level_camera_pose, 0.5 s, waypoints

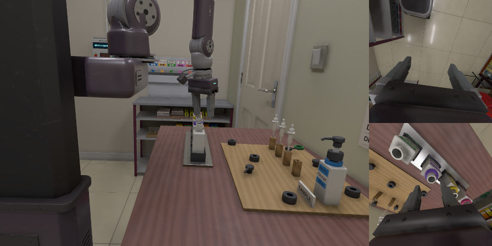R 75 166 795, 10 99 10, -76 1 65, 48. L -568 38 991, 0 100 0, -100 0 -1, 94. Base. Camera 310, 1 25 97, 100 -4 0
R519541449510599510424501565048 L358509498500600500400500499094 B500500500

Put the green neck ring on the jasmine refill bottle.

R550532462504600498401504515048
